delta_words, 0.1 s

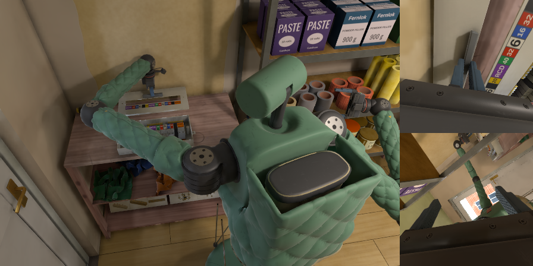R 615 867 1057, -99 -5 13, -10 92 -37, 110. L -305 1031 1371, -1 100 0, 15 0 -99, 11. Base. Camera 1139, -2 71 71, 100 2 0

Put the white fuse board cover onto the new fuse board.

R right 1 tipaway 0 L right 6 up 21 near 42 tipaway 0 close 11 B500500500
